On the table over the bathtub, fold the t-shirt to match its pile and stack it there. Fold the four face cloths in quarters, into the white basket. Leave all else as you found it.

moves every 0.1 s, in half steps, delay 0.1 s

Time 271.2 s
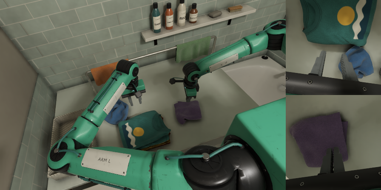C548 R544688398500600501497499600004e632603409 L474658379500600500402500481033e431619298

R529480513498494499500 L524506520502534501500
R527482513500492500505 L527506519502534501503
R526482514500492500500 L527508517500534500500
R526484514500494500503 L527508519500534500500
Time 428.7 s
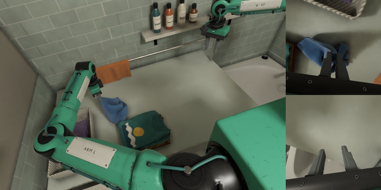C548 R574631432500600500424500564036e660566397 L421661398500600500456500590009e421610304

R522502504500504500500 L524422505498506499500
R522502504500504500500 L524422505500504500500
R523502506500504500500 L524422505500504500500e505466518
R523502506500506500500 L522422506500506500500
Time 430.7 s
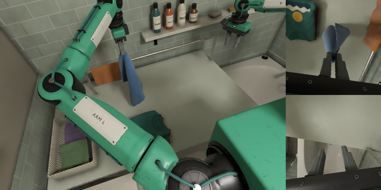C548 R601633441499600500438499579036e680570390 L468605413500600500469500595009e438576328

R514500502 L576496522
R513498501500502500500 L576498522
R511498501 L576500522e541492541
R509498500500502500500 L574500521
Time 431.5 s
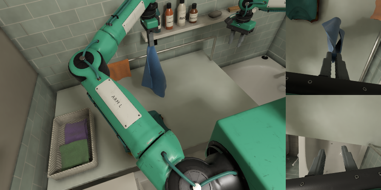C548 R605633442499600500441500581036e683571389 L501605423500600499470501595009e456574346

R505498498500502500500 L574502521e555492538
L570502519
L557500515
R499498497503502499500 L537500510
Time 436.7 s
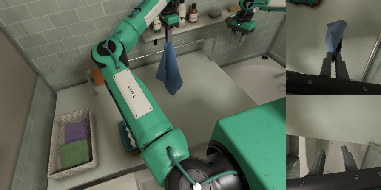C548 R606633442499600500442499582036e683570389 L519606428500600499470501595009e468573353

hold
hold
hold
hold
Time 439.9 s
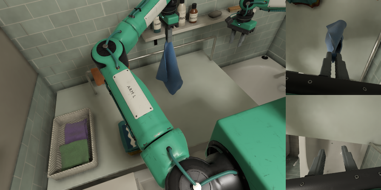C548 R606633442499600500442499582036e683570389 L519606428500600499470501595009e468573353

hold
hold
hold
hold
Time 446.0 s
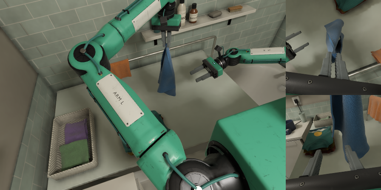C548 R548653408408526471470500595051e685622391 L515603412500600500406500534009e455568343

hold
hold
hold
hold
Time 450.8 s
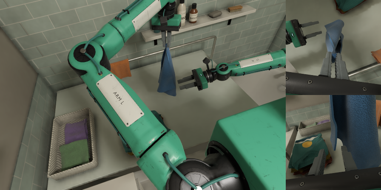C548 R527657400403524493492500600035e670621398 L515603412500600500406500534009e456568343

R471504496
R472504494
R478502494
R486500496
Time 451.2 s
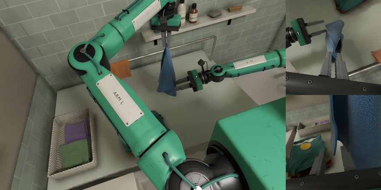C548 R521658399403524493492500600032e665622400 L515603412500600500406500534009e456568343

R493500497
hold
hold
R501498498
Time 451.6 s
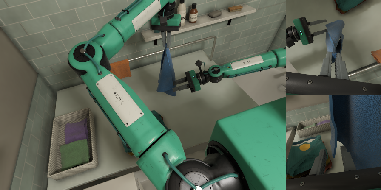C548 R520659399403524493492499600032e664622400 L515603412500600500406500534009e456568343

R501498498501500498491
hold
R499498497500500500500
hold
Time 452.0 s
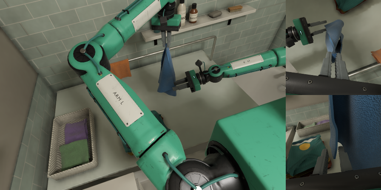C548 R520659399403524493492499600023e663621400 L515603412500600500406500534009e456568343

hold
R501498498500500500492
hold
R501498498500500500494
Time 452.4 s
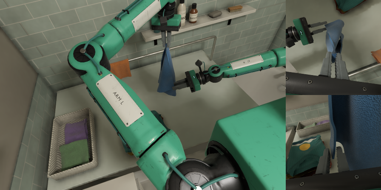C548 R520659399403524493492500600015e663622400 L515603412500600500406500534009e456568343

hold
R500498496500500500495
hold
hold
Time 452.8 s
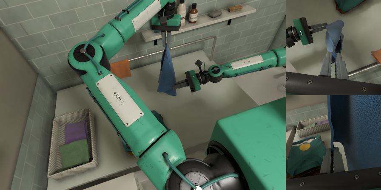C548 R520659399403524493492500600003e663622400 L515603412500600500406500534009e456568343

R501498498
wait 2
R515498500501498494500 L503500495500496500500
R531498503501496487500 L504502491500492500500
R548494505502496481500 L508502488500490500500
R559494505503494475500 L508504486500488500500
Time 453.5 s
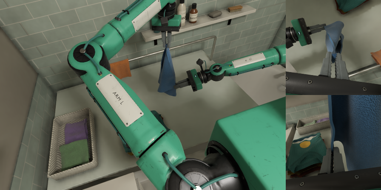C548 R525659400405530491491500600003e667611401 L516603412500600500405500530009e455568343

R564492510504492473500 L508508486500486500500
R564492510504492471500e514392493 L509510484500486500500
R563490511504492471500e505390489 L509512484498486499500
R563484511504494471500e503394484 L508512484498486499500
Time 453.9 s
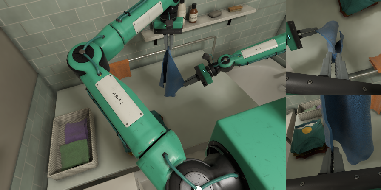C548 R538658402413548488486499599003e671588399 L518605409500600500402500520009e455568343

R560480512505494469500e500404480 L508514482500486500500
R560480512505494469500e497410477 L509516480502486501500
R559478510505494469500 L509520480500486500500
R559476510505494469500e501430474 L511522481500486500500
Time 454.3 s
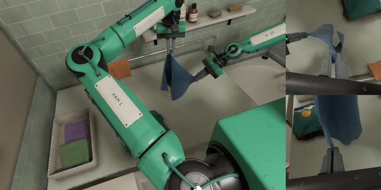C548 R552654405426566486481500598003e671567394 L520609406500600500400500510009e453569342

R558476507507494470500e505446476 L512524479500484500500
R559478505508494468500e508460477 L514526478500482500500
R558476503508494468500e512470479 L518530475500482500500e498504499
R556474502508494468500e513478482 L518532475500484500500
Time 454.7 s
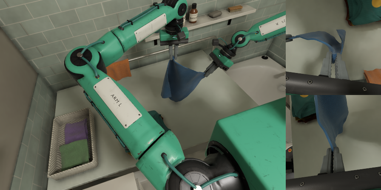C548 R565649407444582487477500597003e674557388 L522615402500600500400500497009e452570341

R551474499508496468500e507478485 L516532474500482500500
R547472499508496468500e499478488 L515532476501482498500
R538468498508496468500e492478490 L514532478500484500500
R532464497508496468500e485480493 L514532480500484500500
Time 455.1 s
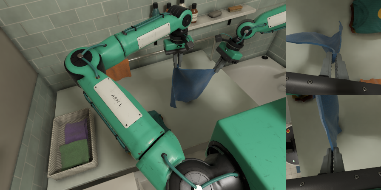C548 R576643408464593491474500597003e676552384 L526623397500600500401500484009e452572341

R527462499510496469500e479480497 L513530482500484500500
R522460499510496469500e478482501 L510526483500484500500
R515466496507496475500e479488503 L508520486500488500500
R508476497505496485500e483494503 L504514491500492500500
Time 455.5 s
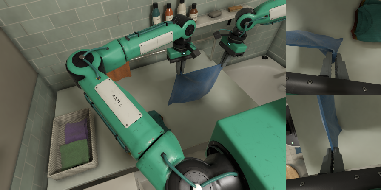C548 R582635408487599496471500596003e673548383 L529629394500600500404500472009e452573342

R503486497503498493500e489500504 L503506495
hold
hold
hold
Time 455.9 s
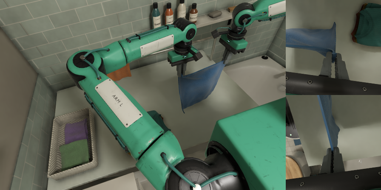C548 R583633408492600498470500595003e672547383 L529631393500600500405500470009e452574342

hold
hold
hold
hold
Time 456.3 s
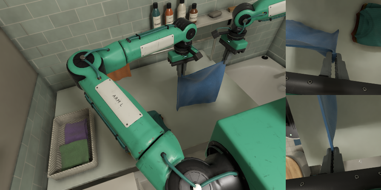C548 R583633408492600498470500595003e672547383 L529631393500600500405500470008e452574342

hold
hold
hold
hold
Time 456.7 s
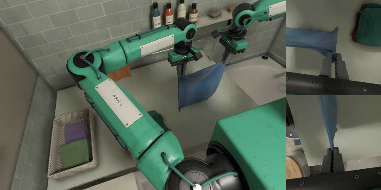C548 R583633408492600498470500595003e672547383 L529631393500600500405500470008e452574342

hold
hold
hold
hold
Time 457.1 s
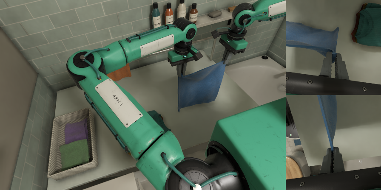C548 R583633408492600498470500595003e672547383 L529631393500600500405500470009e452574342

hold
hold
hold
hold
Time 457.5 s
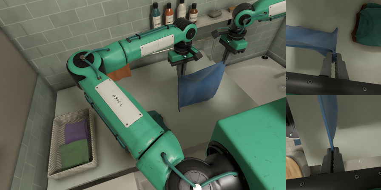C548 R583633408492600498470500595003e672547383 L529631393500600500405500470009e452574342

hold
hold
hold
hold
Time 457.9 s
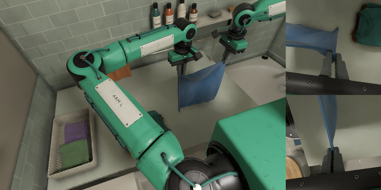C548 R583633408492600498470500595003e672547383 L529631393500600500405500470009e452574342

hold
hold
hold
hold
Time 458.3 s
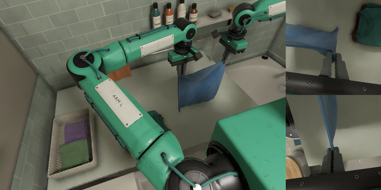C548 R583633408492600498470500595003e672547383 L529631393500600500405500470009e452574342

hold
hold
hold
hold
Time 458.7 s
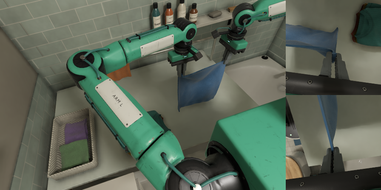C548 R583633408492600498470500595003e672547383 L529631393500600500405500470009e452574342

hold
hold
hold
hold
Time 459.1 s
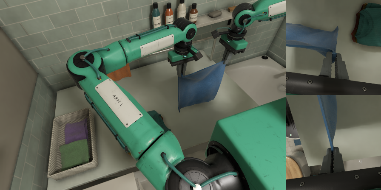C548 R583633408492600498470500595003e672547383 L529631393500600500405500470009e452574342

hold
R497512501e497522516 L497512503
R496528509e496540527 L496526509
R493542519498500499500e494548532 L492542518
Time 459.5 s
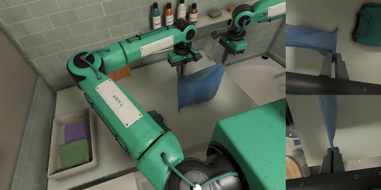C548 R582637409492600498470500595003e672551385 L529635395500600500405500470008e452575343

R491550524e490556535 L491550524501500498500
R489552528e485550533 L489552528
R490550531 L488550530
R489544534 L487544534
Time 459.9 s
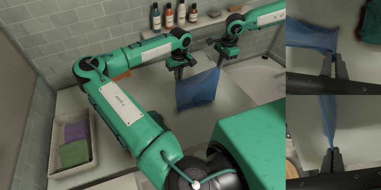C548 R580649416492600497470501595003e669561392 L526646402501600500405501470009e452582345

R487542538 L485544537
R486542540 L486544540
R485542542 L486544540
R485542542 L486542540
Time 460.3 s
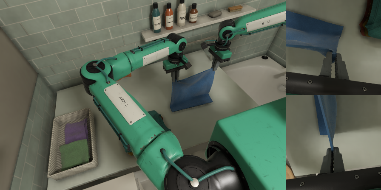C548 R577657424492600497470501595003e664567396 L524655410501600500405501470009e455588348

R485542542 L486540540
R486540540e466528517 L486540540e518524519
R486540540e464528516 L485542542e521524521
R485538542 L485540542e526526521
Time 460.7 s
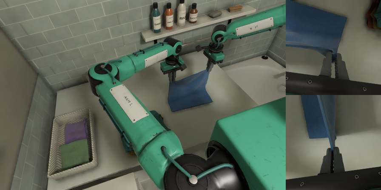C548 R574667434492600497470501595003e657573400 L521664420501600500405501470008e458593352

R484538543 L485540542
R486538544 L485540542
R488538541 L486538540
R489530533 L489528533
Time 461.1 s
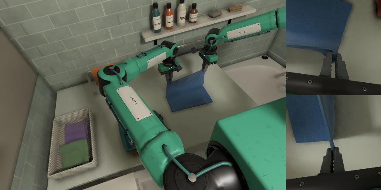C548 R571676444492600497470501595003e650581404 L518673429501600500405500470009e463600355

R493518521 L492518523
R496506509 L496506509
L498500499
hold
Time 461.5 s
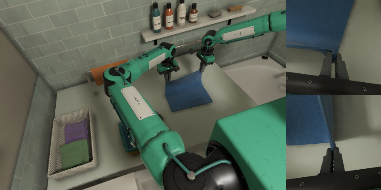C548 R570679447492600497470500595003e648584404 L517676433501600500405501470008e465602357

hold
hold
hold
hold
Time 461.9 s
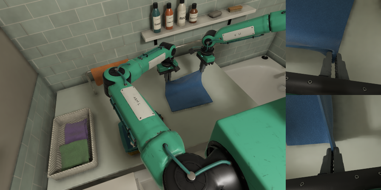C548 R570679447492600497470500595003e648584404 L517676433501600500405501470008e465602357

hold
R504498486505500503500 L501502487500502500500
R506500477512502503500 L504506478
R511502466517504506500e529488494 L506510468502502501500
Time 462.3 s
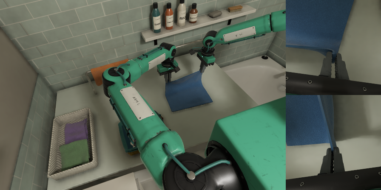C548 R571679445491600501471496596003e650582404 L517677431501600500404500471009e464602356

R510504458521504507500e538498493 L509514462502504501500
R512508455522504506500e543508493 L510518458500506500500
R511510457522504506500e537520495 L508522459
R510516458521504507500e535528496 L507524461504504502500
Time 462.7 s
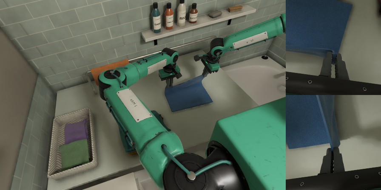C548 R573681435486597519475478594003e660582402 L519682422500600501403500474009e460603353

R510522458519504507500e532536497 L507526461505504503500
R509526462518504504500e515532500 L506526463505502503500
R506530463518504504500 L505526465505502503500
R508530464518504504500 L504526467508504502500
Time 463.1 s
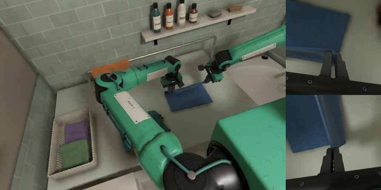C548 R575687428483594531478466591003e665588401 L521687415498600505403500476009e457604351

R508530464517504506500 L504526467506504501500e492504494
R508528464515504505500 L507524466505502503500e494504495
R509530462514504502500 L507524466505502503500
R509528462514504502500 L506526468
